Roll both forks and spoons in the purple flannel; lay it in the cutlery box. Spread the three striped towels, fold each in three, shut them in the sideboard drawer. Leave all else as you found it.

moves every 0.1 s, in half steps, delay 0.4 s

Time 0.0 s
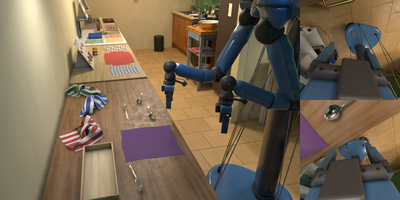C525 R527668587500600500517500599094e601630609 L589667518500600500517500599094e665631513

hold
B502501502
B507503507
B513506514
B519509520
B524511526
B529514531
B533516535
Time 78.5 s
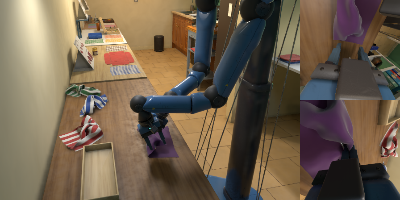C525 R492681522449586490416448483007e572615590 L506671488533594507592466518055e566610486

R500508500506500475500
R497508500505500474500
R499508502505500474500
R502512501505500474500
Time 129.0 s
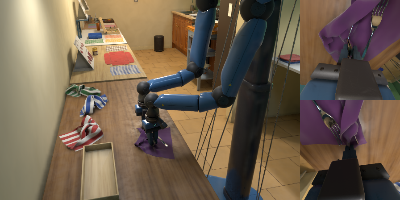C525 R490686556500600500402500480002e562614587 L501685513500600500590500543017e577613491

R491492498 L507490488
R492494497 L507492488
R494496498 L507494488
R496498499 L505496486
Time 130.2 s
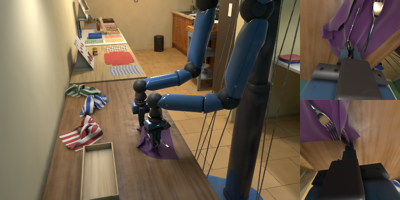C525 R485683555500600500402500480002e558613586 L504681505500600500590500543017e582614489

R496498502 L509498482
L509498482
R498500503 L509498482
R496500502 L509498482
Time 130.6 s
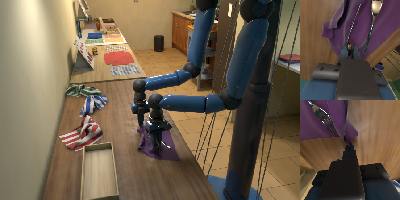C525 R485683555500600499402500480002e558613585 L505681503500600500590500543017e584614488

L509498484
L508500486
L506500489
L503498492
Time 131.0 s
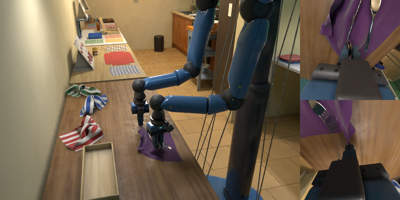C525 R484683554500600499402500480002e557613585 L507681499500600500591500542017e586614487

hold
hold
hold
hold
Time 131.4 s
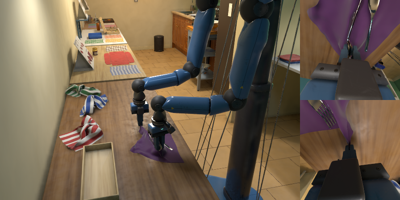C525 R484683554500600499402500480002e557613585 L508681497500600501591500542017e587614487

hold
hold
hold
hold
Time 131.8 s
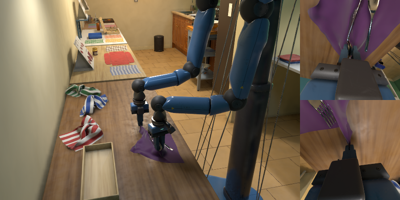C525 R484683554500600499402500480002e557613585 L508681497500600500591500542017e587614487

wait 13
L501502498
L500506500
L499510502
L499512502
L499510502
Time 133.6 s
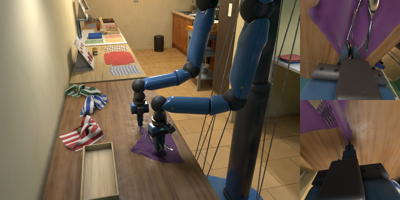C525 R484683554500600499402500480002e557613585 L508681497500600500591500542017e587614487

L499506502
L502504501
hold
hold
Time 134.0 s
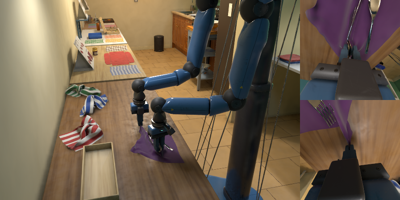C525 R484683554500600499402500480002e557613585 L508683497500600500591500542017e587614487

hold
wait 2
L500500500498500499540
L500500500498500499540
L501500498498500499540
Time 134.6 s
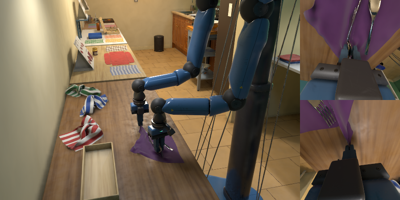C525 R484683554500600500402500480002e557613585 L508684498499600501591500543017e587614487

L501500498498500499540
hold
hold
hold
hold
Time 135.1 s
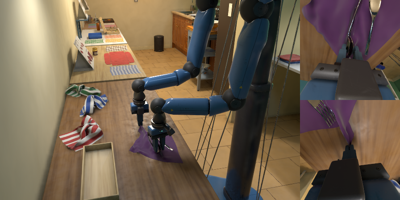C525 R484683555500600500402500480002e557613585 L508684498500600500591500542032e586614487

hold
hold
L500496500
L500490500
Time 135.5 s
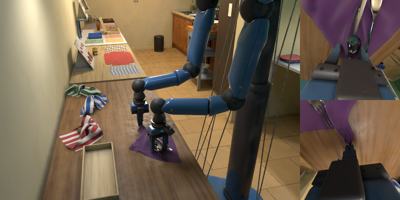C525 R484683555500600500402500480002e557613585 L508684498500600500591500542058e586614487

L500486500
L500482500
L500482500
L500482500
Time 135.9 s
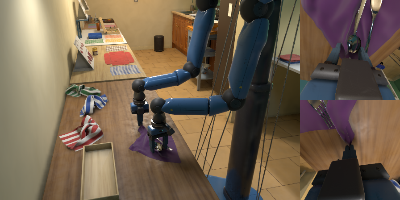C525 R484683555500600500402500480002e557613585 L508684498500600500591500542058e586614487

L501486498
L500488500
hold
hold
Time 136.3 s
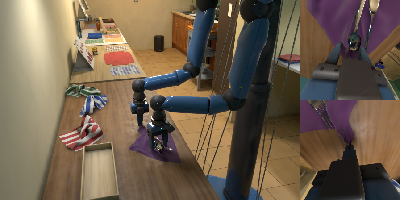C525 R484683555500600500402500480002e557613585 L507680498500600500591500542058e586614487

hold
L499498504500498500493
L497496510
L494494518
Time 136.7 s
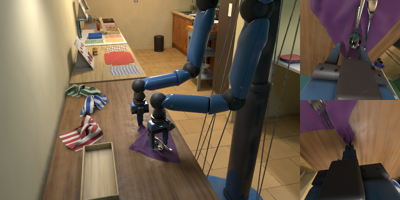C525 R484683555500600500402500480002e557613585 L508678498500600500591500542058e587614487

L492494524
L491496528500498500493
L490496533
L489496532502498501493
L488496529
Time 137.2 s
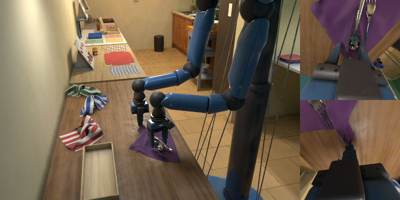C525 R484683555500600500402500480002e557613585 L507677501500600500590500543051e585614488

L490498527500498500493
L492500527500498500500
L492506524500498500493
L493512522
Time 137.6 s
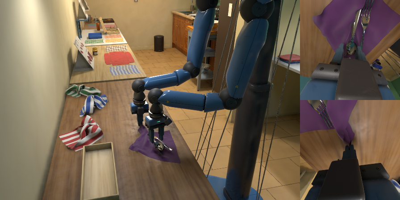C525 R484683555500600500402500480002e557613585 L505676507500600500590500544040e583614489

L495510514500500500494
L497506508
hold
hold
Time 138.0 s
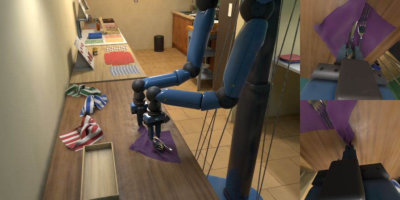C525 R484683555500600500402500480002e557613585 L502677513500600500589500546026e579613491

L500500500
hold
L500502500
L500504500
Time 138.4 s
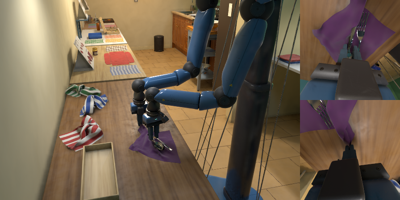C525 R484683555500600500402500480002e557613585 L502679515500600500589500546020e578613492

L500506500
L502510501
L503514500
L500516500
L500514500
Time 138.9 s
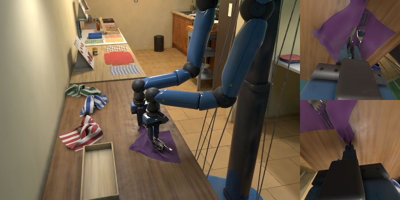C525 R484683555500600500402500480002e557613585 L502680515500600500589500546020e578613492

L500510500
L500508500
L500504500
hold
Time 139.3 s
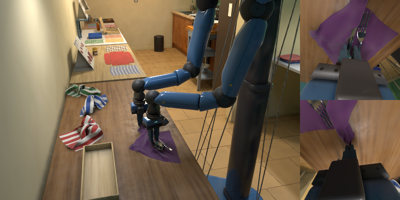C525 R484683555500600500402500480002e557613585 L502683515500600500589500546020e578613492

hold
L500500500500500500496
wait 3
L500498500500500500496
hold
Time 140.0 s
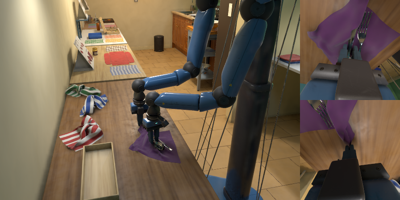C525 R484683555500600500402500480002e557613585 L502684515500600500589500546020e577613492

L500500500500500500497
hold
L500500500500500500497
hold
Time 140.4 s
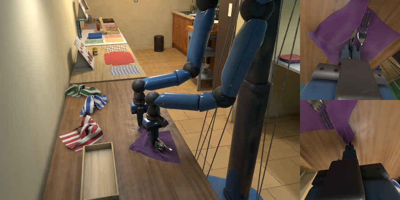C525 R484683555500600500402500480002e557613585 L502684515500600500589500546012e577613492

hold
hold
hold
hold
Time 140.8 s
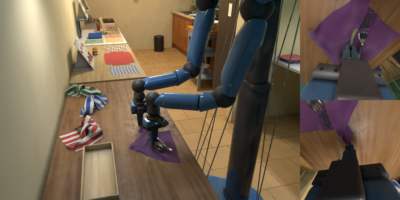C525 R484683555500600500402500480002e557613585 L502684515500600500589500546006e577613492

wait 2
L501498498
L502496497
L504494495
L504492495
L505490494
L504490491
L506492489
